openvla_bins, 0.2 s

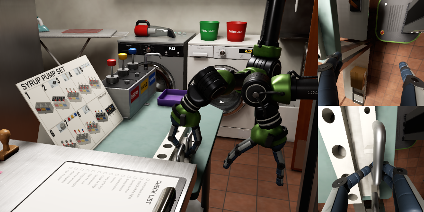R 81 138 1067, 1 94 35, 96 9 -26, 4, tips 0 -9 142, 12 11 146, -12 12 146. L 259 179 938, -24 89 39, 93 32 -16, 126, tips 0 75 145, 12 -74 147, -12 -74 147. Base. Camera 1340, -1 -94 -34

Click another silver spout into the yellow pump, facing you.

127 105 120 127 129 129 0 128 129 128 128 126 126 128 127 127 128 128 128 128 128 128 255 128 128 128 128 128 128 128 128 128 128 128 128
